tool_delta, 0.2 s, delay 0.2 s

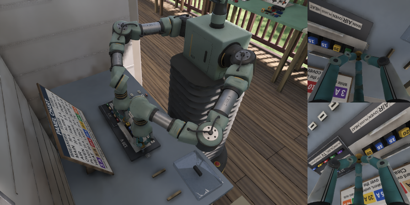R -159 808 735, 0 100 0, -52 0 -86, 13, tips 0 -14 147, 13 8 147, -12 7 146. L -59 807 574, 0 100 0, 99 0 -14, 13, tips 0 15 147, 13 -7 147, -12 -7 147. Base. Camera 901, 0 69 72, 100 1 0

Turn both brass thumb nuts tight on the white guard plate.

R501499507500500536501t500500500i500500500m500500500 L501499508500500536499t500500500i500500500m500500500 B500500500
